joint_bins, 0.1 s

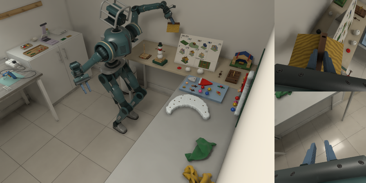R joints -46 29 97 129 -99 94 -8, 166 -572 228, 63 -22 -74, -34 -94 0, 25. L joints 57 127 -44 106 -72 70 9, 298 596 355, 50 19 -84, 34 -94 -1, 17. Torso joints 359. Base. Camera 1147 -1294 1148, -46 62 -64, 83 55 -6

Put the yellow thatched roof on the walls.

128 128 128 128 128 128 128 58 121 128 137 125 127 132 136 0 128 128 128 128
